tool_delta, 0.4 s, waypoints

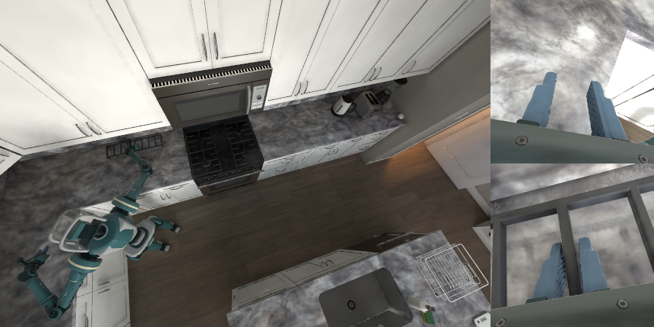R -1044 1695 901, -21 68 70, 96 0 29, 16. L -1394 1538 -74, -40 64 65, 85 0 53, 34. Base. Camera 1722, 6 92 39, 100 -6 0

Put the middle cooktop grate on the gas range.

R503500496500500500484 L500500500499500500500 B500500500
